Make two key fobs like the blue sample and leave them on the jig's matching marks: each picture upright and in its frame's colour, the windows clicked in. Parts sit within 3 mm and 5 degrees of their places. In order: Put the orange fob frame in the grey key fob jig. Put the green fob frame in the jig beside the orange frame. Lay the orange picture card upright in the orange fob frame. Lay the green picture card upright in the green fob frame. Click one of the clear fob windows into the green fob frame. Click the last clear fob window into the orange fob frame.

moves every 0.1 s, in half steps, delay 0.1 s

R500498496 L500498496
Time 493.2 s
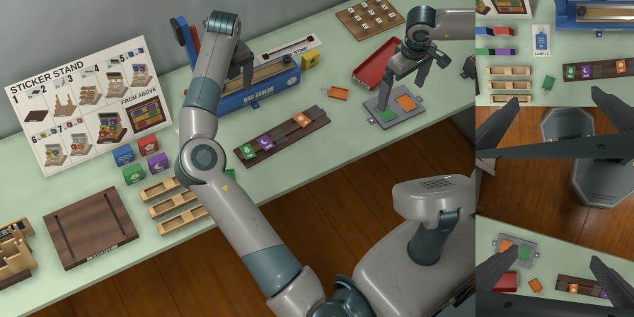C557 R605857536500600500420500440128e685776512 L487850529500600500580500560128e476803446

B501504504
B505514515
B509528530
B513542543
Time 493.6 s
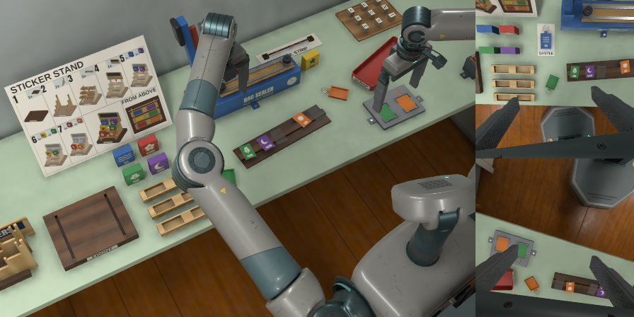C557 R599857536499600499421499438128e681776513 L482850525499600499579501562128e473803444

B515553553
B517559560
R503496496 B516560562
B516557560
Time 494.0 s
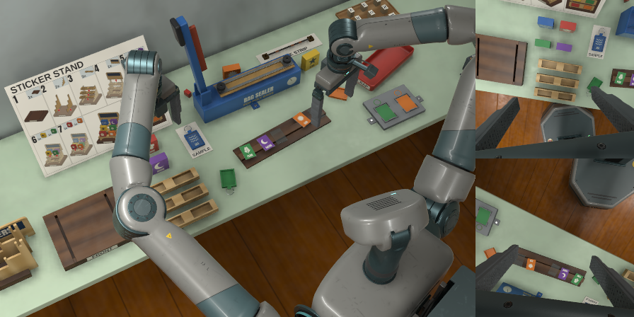C557 R552857524500600500432500426128e642775515 L438851494500600500568500574128e446803416

B514551553
B512541544
B508528531
B504514516
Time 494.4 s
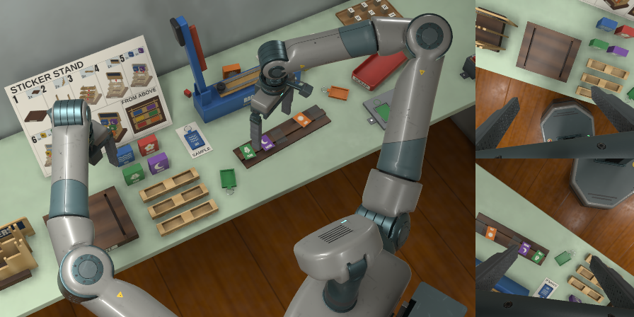C557 R514856508501600500444500417128e602776512 L406850462500600500556500583128e424802384

hold
hold
hold
hold
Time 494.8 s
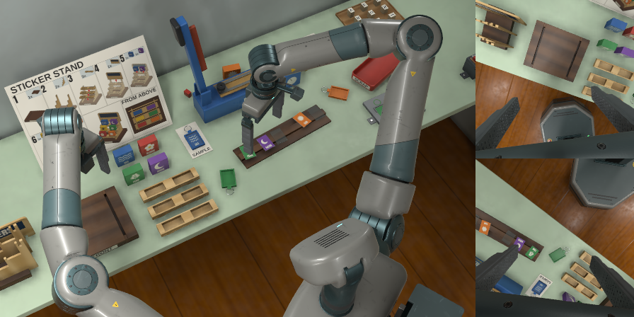C557 R512857507500600500445500417128e596776511 L405850459500600500555500583128e421802378

hold
hold
hold
hold
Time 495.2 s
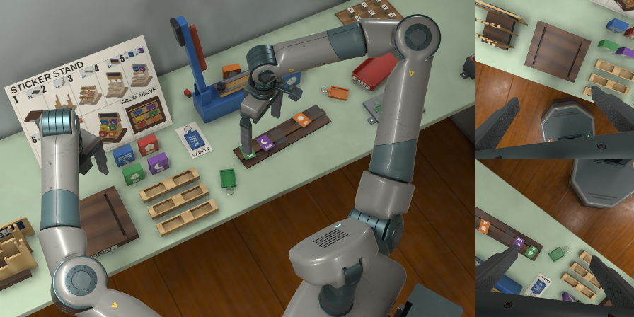C557 R510857506500600500445500416128e595776511 L403850459500600500555500584128e421803377

hold
L501498497
hold
hold
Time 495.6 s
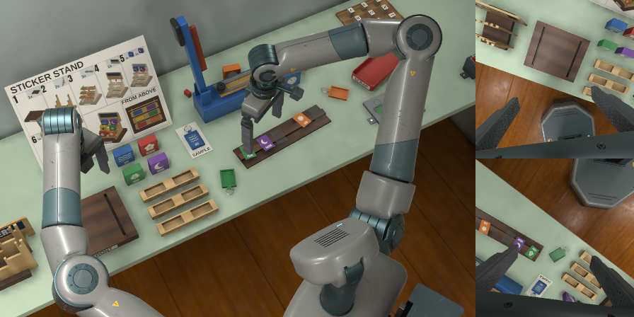C557 R511857506500600500445500417128e595776511 L404850459500600500555500583128e421802378

R514506513500504500460
R526518531500512500460
R544530554500530500460
R555538570502548499470
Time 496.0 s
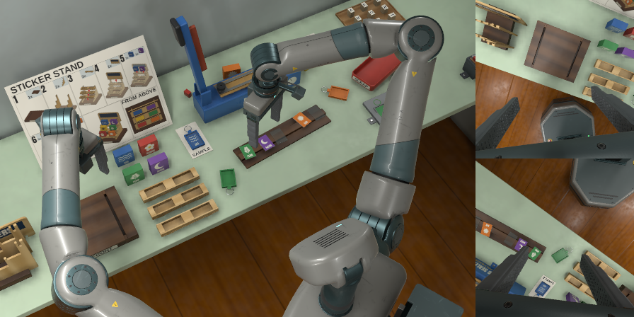C557 R513859510500600500442500419083e597777512 L403850459500600500555500584128e421802378

R564546581502568499500
R569550587502580499500
R571552591502586499500
R573552594502588499500
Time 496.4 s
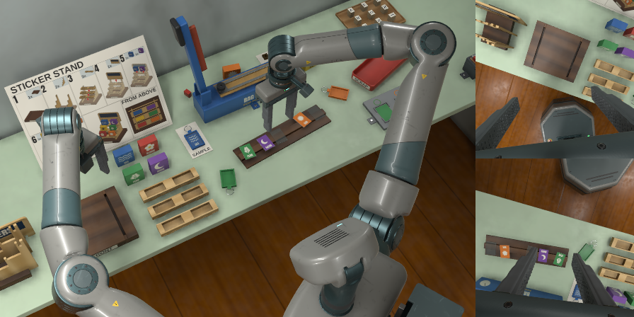C557 R524867524500600499415500448062e607785514 L404850459500600500555500584128e421802378

R575552593502588499500
R575552593502588499500e539538504
R575552593502588499500
R574552596502588499500
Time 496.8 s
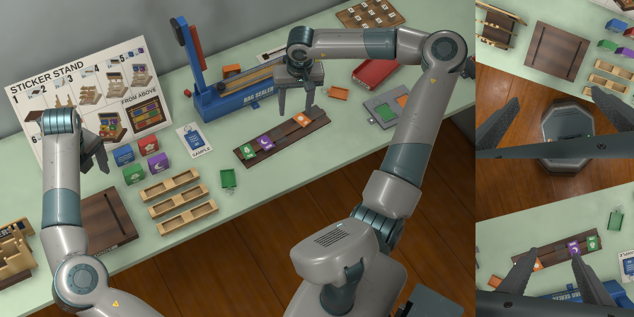C557 R536876540500600499400500497062e616794515 L404850459500600500555500583128e421803378

R573552594502588499500
R574552596502590499500
R574550596503590498500
R576552595503588498500
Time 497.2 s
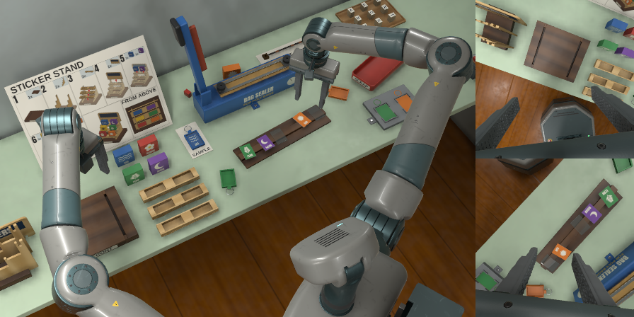C557 R548886557499600499412500548062e621800516 L404850459500600500555500583128e421802378

R573550594503588498500e492522514
R575552593502588499500e486524517
R573554594502588499500
R572558593502588499500
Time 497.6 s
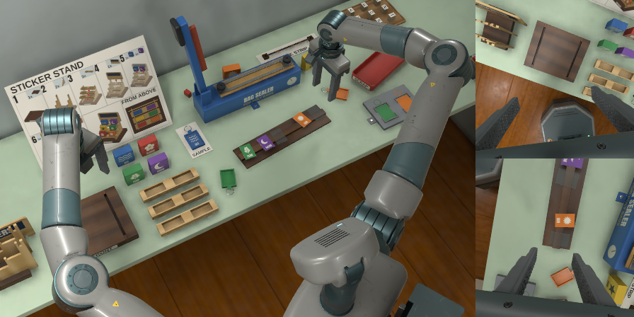C557 R561895574500600499448501585062e621804517 L403850459500600500555500584128e421803378

R570564589502588499500
R565568585502588499500
R555572570502580499500
R544572555502570499500
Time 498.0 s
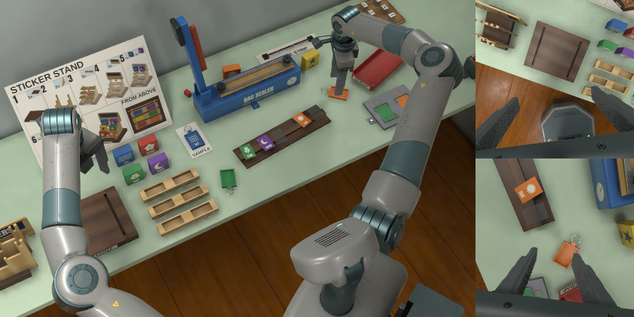C557 R572907589500600499498501600062e618811521 L404850459500600500555500583128e421803378

R527566533502552499500
R513556516504534500500
R504534503503518501500
hold
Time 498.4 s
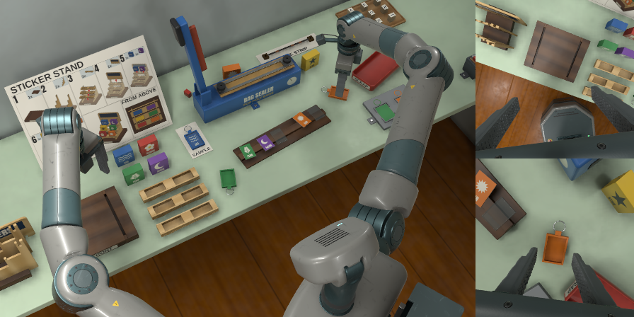C557 R577918595500600499527501596062e614819525 L403850459500600500555500583128e421803377

hold
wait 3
R502496495
R502494492
hold
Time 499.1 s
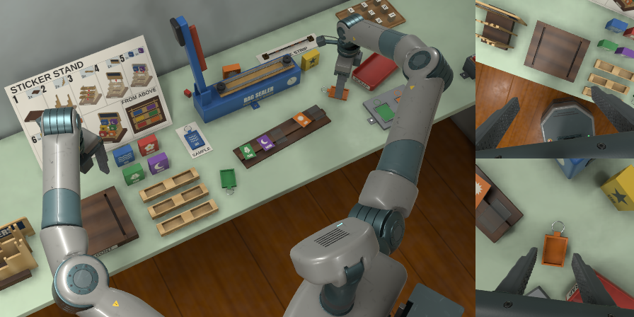C557 R577919596500600499529501596062e614820525 L403850459500600500555500584128e421803378

R502494492
R502494495
hold
hold
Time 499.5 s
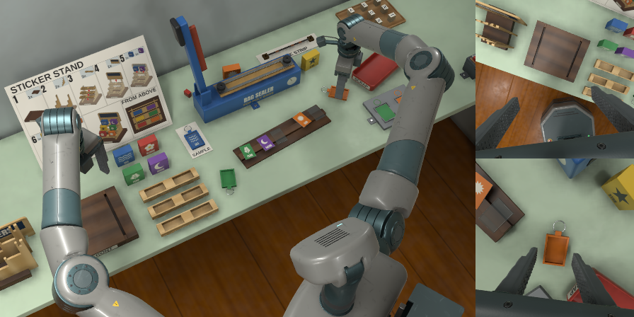C557 R577919595500600500529501596062e615819525 L404850459500600500555500584128e421803378

R496510497502498499500
R493524499502498499496
R493530499
R497528499500500500497
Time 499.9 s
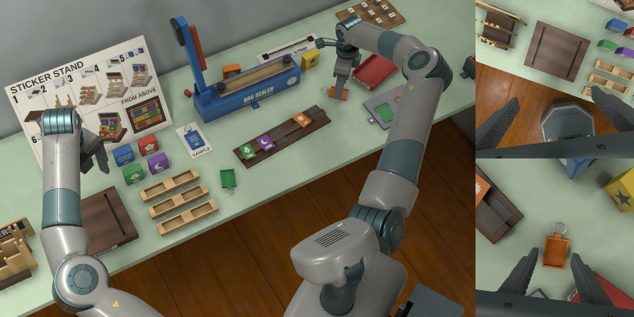C557 R576922595500600500528500596058e614820526 L404850459500600500555500584128e421803378

R501520497
R503514496
R502508495
R500504496
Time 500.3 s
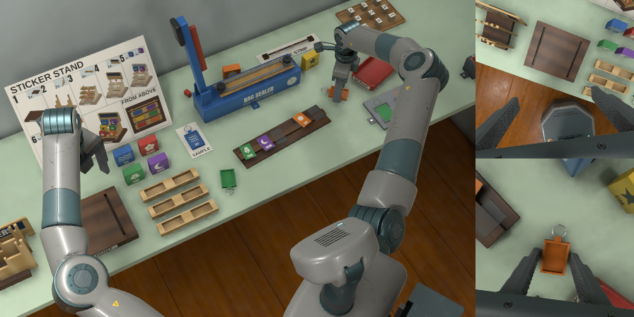C557 R576926596500600500528500596055e612822527 L404850459500600500555500583128e421803378

hold
hold
hold
R501500497500500500496
hold
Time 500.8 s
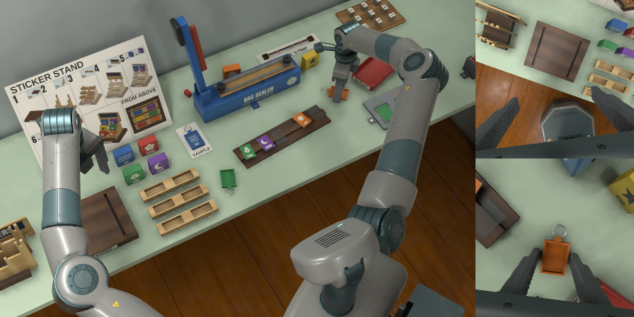C557 R576926595500600500529500596055e612822527 L404850459500600500555500583128e421803378

R503500496500500500496
R502500495502500499496
hold
R502500495500500500496
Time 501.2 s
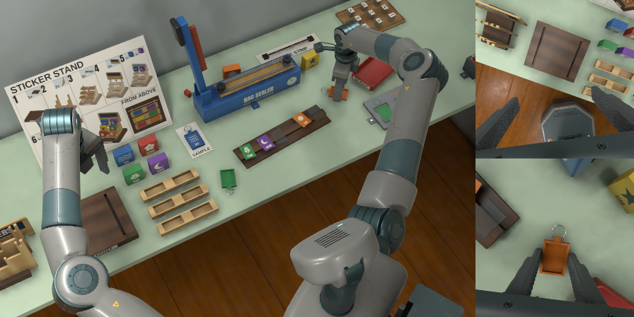C557 R576926596500600500529500596047e612822527 L403850459500600500555500584128e421803378

hold
R503502496500500500496
hold
hold
hold
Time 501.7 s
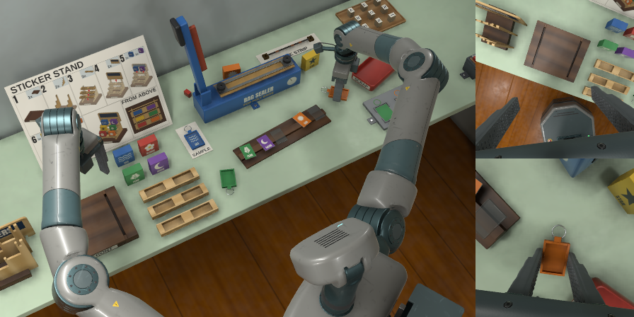C557 R576926595500600500528500596044e612822527 L403850459500600500555500584128e421803378

hold
R503480496500502500500
R506456494500506500500
R518428492500516500500e511460487
R536412487500526500500e519446480
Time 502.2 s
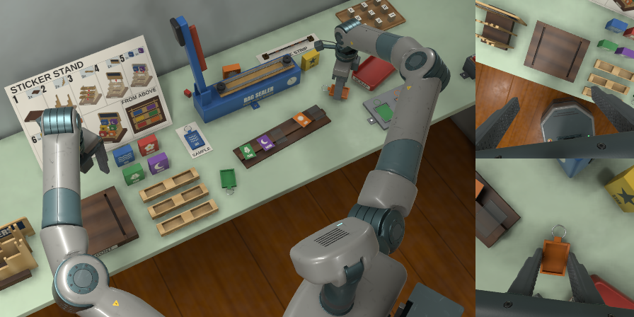C557 R576923596500600500530500595043e613821526 L403850459500600500555500583128e421803378

R564416480500534500500e521428472
R588430474500540500500e529428466
R610452471499542498500e534440463
R620470470499544498500e540458464
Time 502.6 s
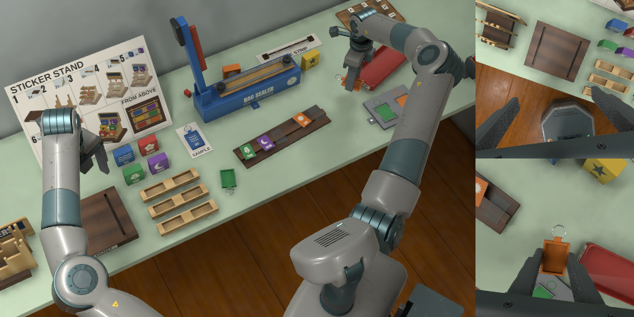C557 R587910593499600501549500587043e618810521 L403850459500600500555500584128e421802377

R627486469499544498500e539468467
R628494468499546498500
R628502468499546498500
R625508469499544498500
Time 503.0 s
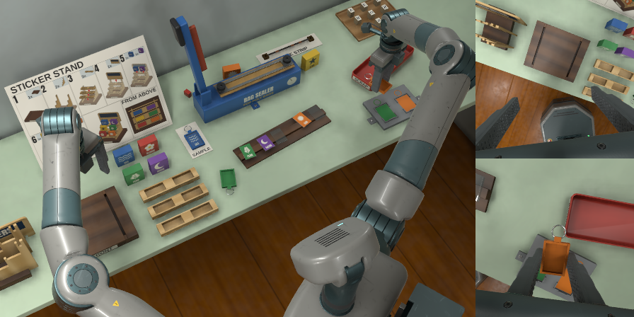C557 R608908588499600500570500571043e625802514 L404850459500600500555500583128e421803378

R612520472499542498500
R594532475500536500500
R564542483500528500500
R534544490500518500500
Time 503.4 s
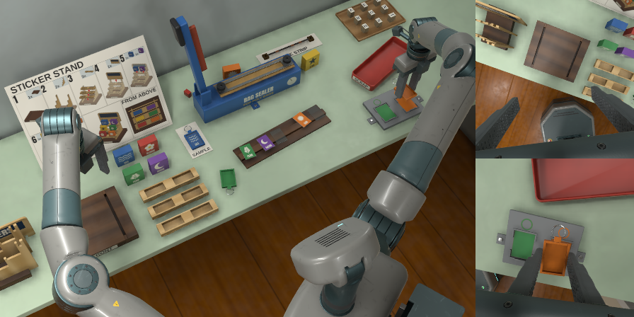C557 R627912584499600500585501552043e631801510 L404850459500600500555500584128e421803378

R510534494499510498500
hold
hold
hold
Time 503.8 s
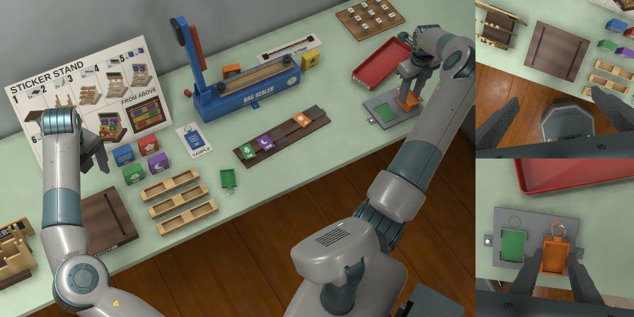C557 R629917584500600499588500547043e631804511 L403850459500600500555500583128e421803378

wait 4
R501498497
hold
R502498499
hold
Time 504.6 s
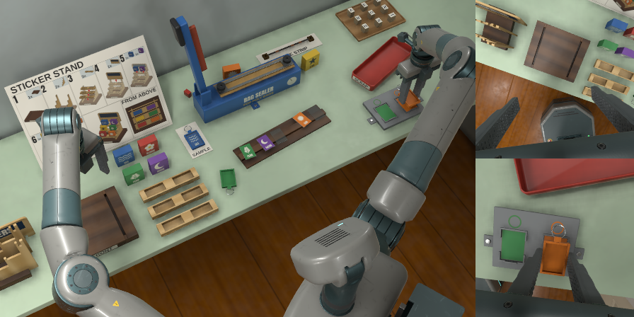C557 R629917583500600499588500547043e631804511 L403850459500600500555500583128e421803378

hold
hold
R494508497507500512500
R487518498511498524500
R489522497511498524500
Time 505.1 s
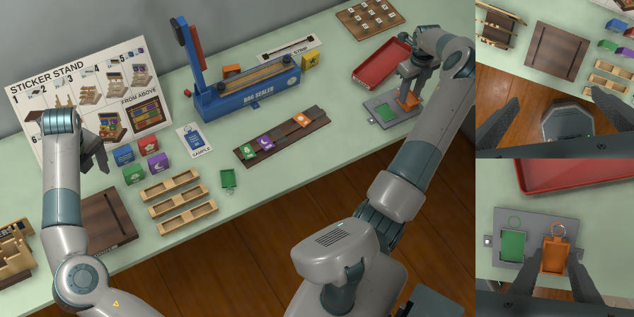C557 R629918584499600500588501547043e632805511 L403850459500600500555500583128e421803378

R496518497
R504510495
R509502495
R509500495501500493500
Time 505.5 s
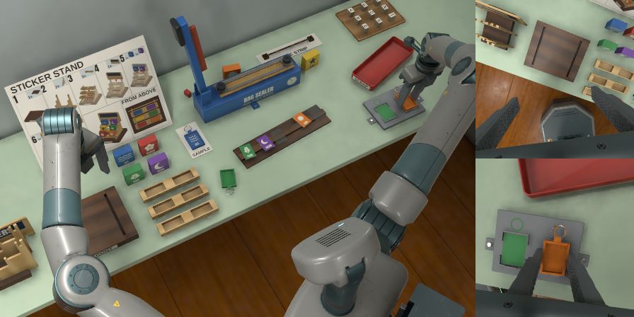C557 R628921584488599504587508548043e636807509 L404850459500600500555500584128e421803378

R505500497502500487500
R503504496499500482500
R500506496495500482500
R500506496490500487500
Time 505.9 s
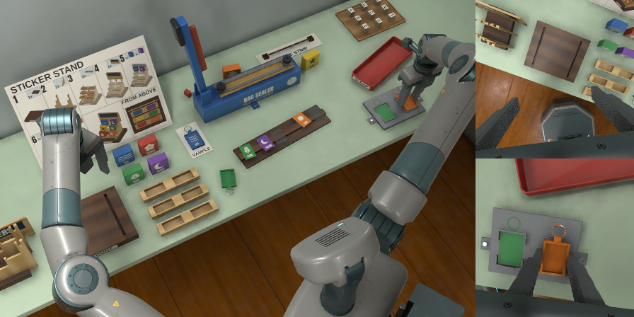C557 R629922584494600505588503548043e635806510 L403850459500600500555500584128e421803378

R498506497492502493500
hold
hold
hold
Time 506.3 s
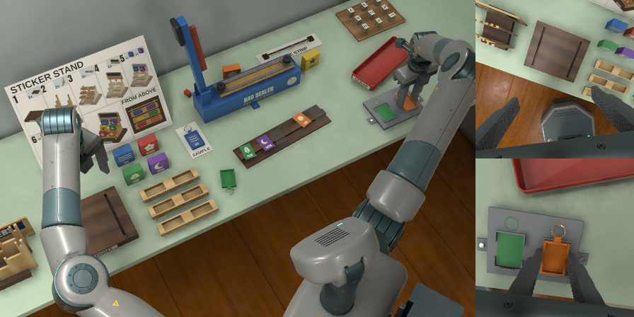C557 R629923583500600500588500547043e631807512 L404850459500600500555500583128e421803378

hold
hold
R501498497500500500510
R501498497500500500507
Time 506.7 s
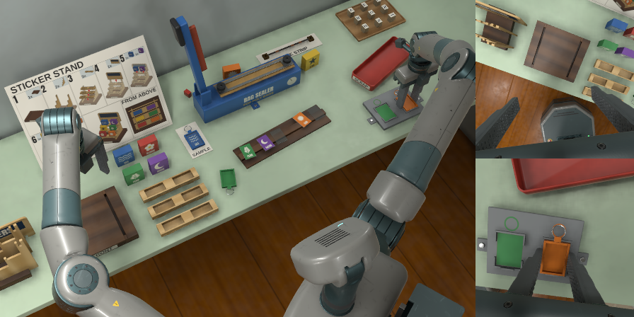C557 R629923583500600500588500547043e631807512 L403850459500600500555500583128e421803378

hold
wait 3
R498476497
R492452493
R472430483500504500500
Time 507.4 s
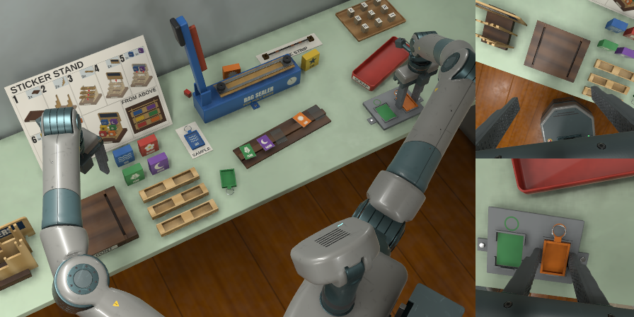C557 R628923583500600500588500547050e631807512 L404850459500600500555500584128e421803378

R447422470500506500512
R417434457500508500500
R395450446500508500500
R382470440498508501500
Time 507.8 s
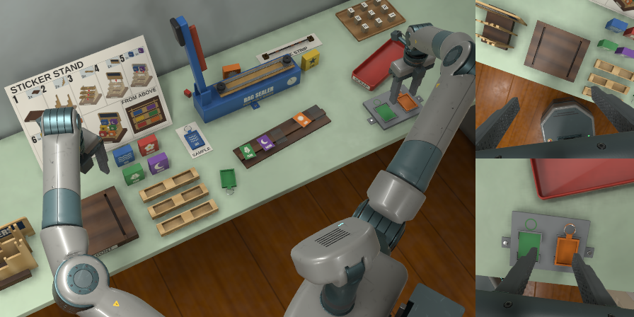C557 R621911580500600500590500545062e629796509 L404850459500600500555500583128e421803378

R378482437498508501500
R378490437499508503500
R377494436501508502500
R375496437501508502500e422458509
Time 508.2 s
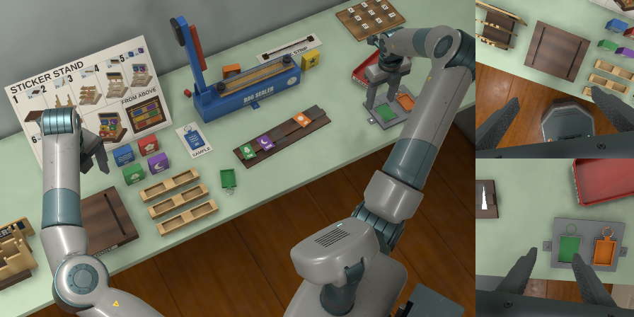C557 R600907570501600500592500540062e620785507 L403850459500600500555500584128e421803378

R374498435498508501500
R375498437498510501500
R375498437499510503500
R375498437499510503500
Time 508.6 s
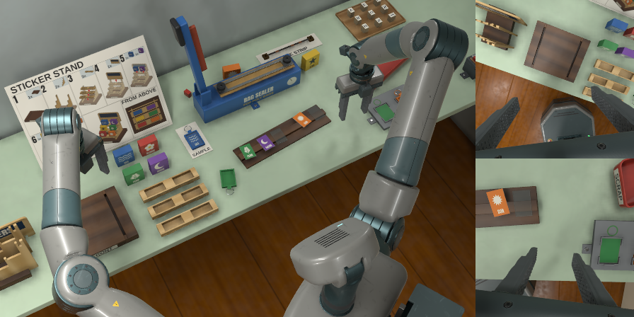C557 R579907559501600500594499535062e606777508 L403850459500600500555500584128e421803378

R375498437499508503500
R375498437501508502500e415484508
R375498437501508502500e434496509
R375496437499508503500e450508514
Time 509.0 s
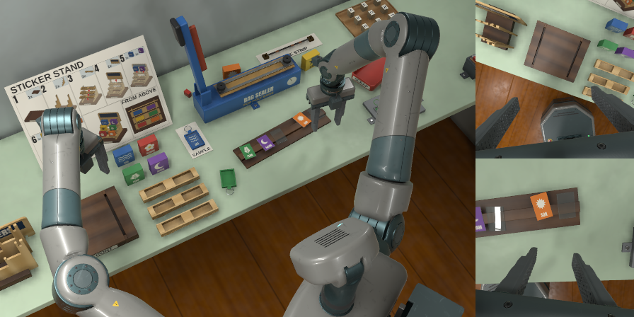C557 R558907549501600500595499530062e590771508 L403850459500600500555500583128e421803378

R377496436498508501500e458516519
R377496436498510501500e458522523
R375498437501510502500e456530527
R375498437501510502500e455534530
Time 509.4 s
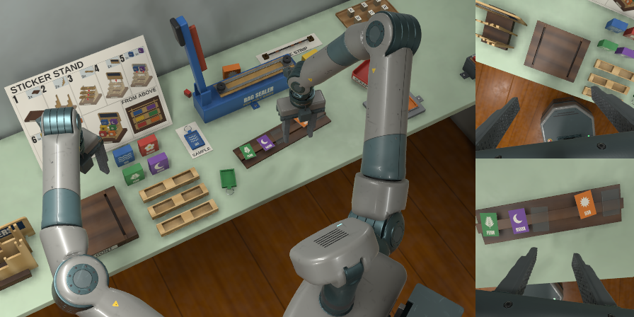C557 R536907538501600500597499526062e581772510 L404850459500600500555500584128e421802378

R375498437499508503500e451540532
R376498438499508503500e446546535
R376502438499510503500e437554535
R376508438499510503500e430560534
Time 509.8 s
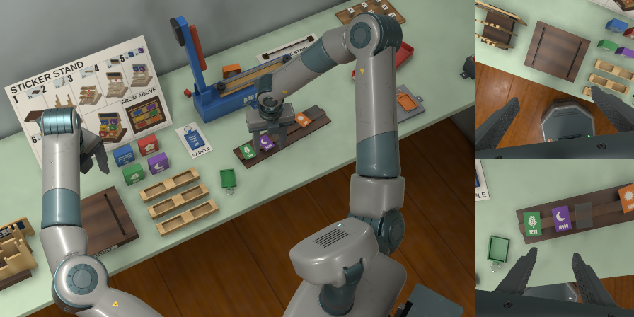C557 R515907527501600500598499521062e572777515 L403850459500600500555500584128e421802378

R379518439499510503500e423568534
R394532445499508503500e424574533
R413544455499508503500e431578532
R445552471e453576531
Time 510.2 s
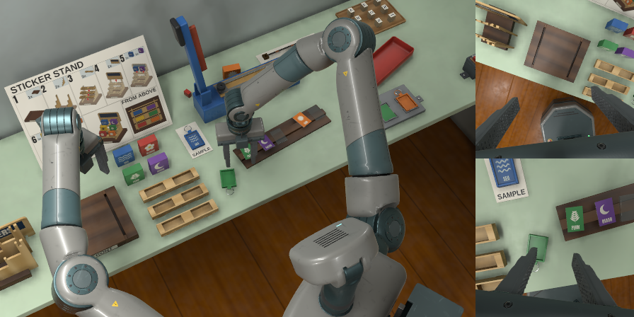C557 R494910517501600500599499515062e559787520 L403850459500600500555500584128e421802378

R473550485e470560524
R493534495501502502500e483538514
hold
R501502497
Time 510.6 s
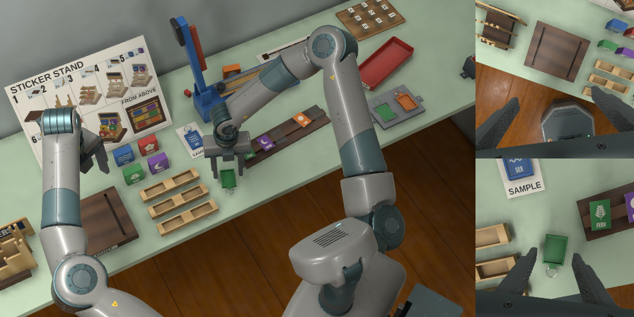C557 R487919514500600500599500512062e553797524 L404850459500600500555500583128e421802378

hold
hold
hold
R501498497
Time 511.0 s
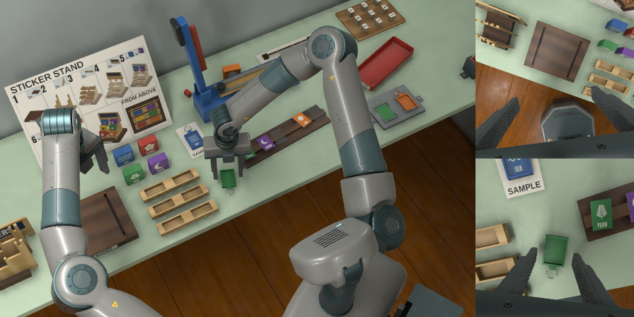C557 R487919514500600500599500512062e553798524 L403850459500600500555500584128e421802378

R501500497
R499514498
R500530500500500500496
R501534502
R500528500
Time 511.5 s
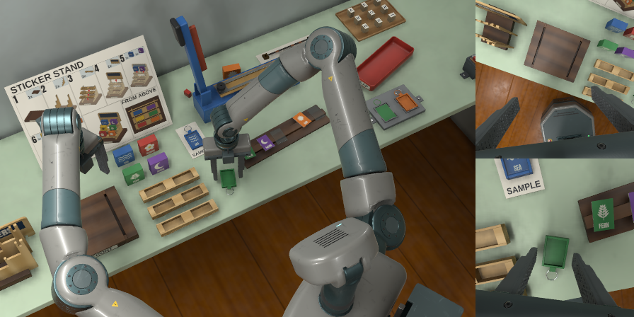C557 R487922514500600500599500512062e551799524 L404850459500600500555500584128e421802378

R501516497500500500497
R501510497
hold
hold
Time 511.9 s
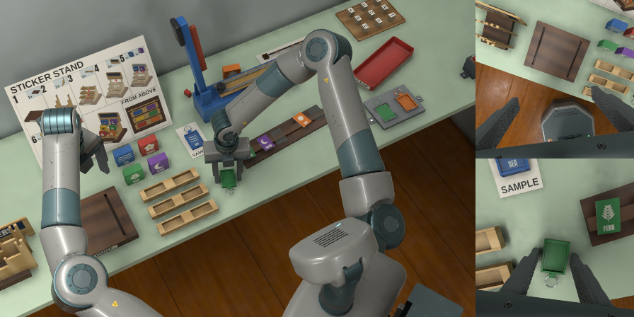C557 R487926514500600500599500512055e550801525 L403850459500600500555500583128e421802378

R501500497500500500496
hold
R501500497500500500496
hold
